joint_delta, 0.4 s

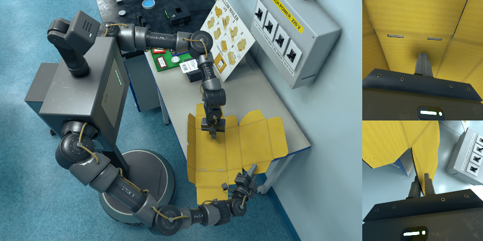R joints 55 29 -84 53 2 39 113, 708 -136 964, 45 88 -15, -49 38 79, 11. L joints 84 8 -114 84 -58 -6 72, 526 51 896, 7 -11 -99, 99 -7 8, 0. Torso joints 849. Base. Camera 484 -594 2121, -9 51 -86, 99 9 -5

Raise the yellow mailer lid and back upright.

R554542419537540650326503 L490499496489508501492500 B500500500
